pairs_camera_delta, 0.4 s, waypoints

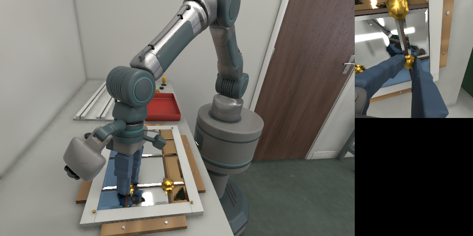R -129 169 449, -14 95 30, -25 26 -93, 22. Base. Camera 405, 8 -88 -48

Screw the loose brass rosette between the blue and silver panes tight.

position x=-2 y=+1 z=+1 rotation rx=-2.0 ry=+17.3 rz=+9.0 grip=-22 | base forward=+0 left=+0 turn_left=+0.0
